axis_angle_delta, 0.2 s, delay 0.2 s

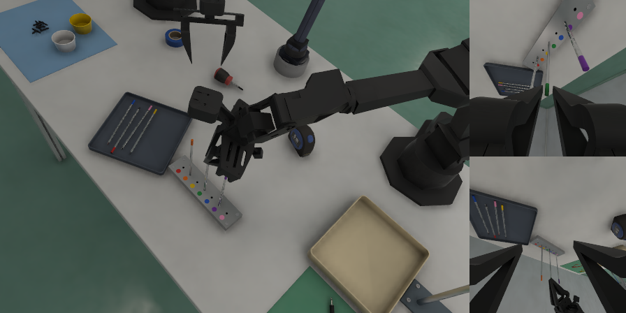R 311 -78 168, 40 37 -84, -68 74 0, 66. L 501 95 158, 23 -45 -86, 89 46 0, 13. Camera 785 295 713, -48 -25 -84, -63 77 14

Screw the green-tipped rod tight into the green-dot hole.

right position: 0.0 0.0 0.0; rotation: -0.89 0.44 -0.10 0.1
left position: 0.1 0.0 -0.8; rotation: -0.01 0.03 1.00 37.9; gripper: 1.3
